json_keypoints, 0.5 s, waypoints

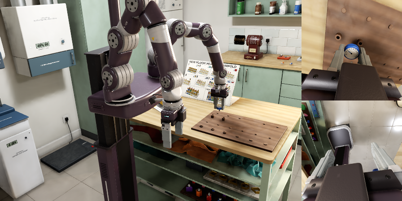R 330 -248 268, 0 0 -100, 0 -100 0, 94. L 312 477 96, 1 1 -100, 100 -7 1, 36. Base. Camera 693 -1024 759, -46 81 -37, 88 48 -6
{"right": {"points": [330.9, -248.2, 388.3, 330.5, -191.3, 268.3, 330.5, -305.3, 268.3]}, "left": {"points": [309.7, 475.1, 216.0, 339.6, 475.0, 96.5, 283.4, 478.7, 95.7]}, "base": [0.0, 0.0, 0.000]}

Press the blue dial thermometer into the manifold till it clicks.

{"right": {"points": [330.2, -248.0, 388.6, 330.0, -191.0, 268.6, 330.0, -305.0, 268.6]}, "left": {"points": [133.5, 503.5, 275.0, 156.4, 499.2, 155.1, 111.1, 509.6, 155.0]}, "base": [-0.1, 0.0, 0.000]}
